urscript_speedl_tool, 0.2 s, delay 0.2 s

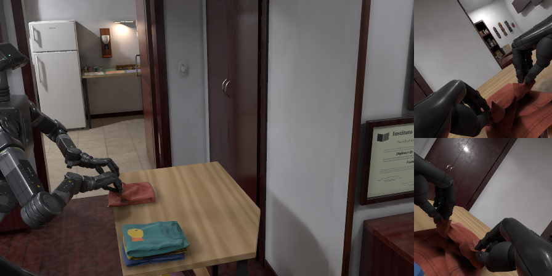R -414 760 1731, 41 80 43, 65 -59 48, 0, tips 15 42 124, 22 54 127, 2 49 125, -13 47 122, -28 49 109. L -450 760 1853, 57 81 -16, -81 59 7, 0, tips 17 -45 122, 22 -59 126, 4 -54 125, -13 -50 121, -27 -52 109. Base. Camera 834, -1 30 96, 100 3 0

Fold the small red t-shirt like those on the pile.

speedl(in_tool([0.012, -0.057, 0.021, -0.13, -0.01, -0.01]), a=5) # right
rq_move(254) # right
set_thumb([0.000, 0.000, 0.000]) # right
set_index([0.000, 0.000, 0.000]) # right
set_middle([0.000, 0.000, 0.000]) # right
set_ring([0.000, 0.000, 0.000]) # right
set_little([0.000, 0.000, 0.000]) # right
speedl(in_tool([0.011, 0.059, 0.020, 0.10, 0.00, 0.01]), a=5) # left
rq_move(255) # left
set_thumb([0.000, 0.000, 0.000]) # left
set_index([0.000, 0.000, 0.000]) # left
set_middle([0.000, 0.000, 0.000]) # left
set_ring([0.000, 0.000, 0.000]) # left
set_little([0.000, 0.000, 0.000]) # left
set_base([0.000, 0.000, 0.00])
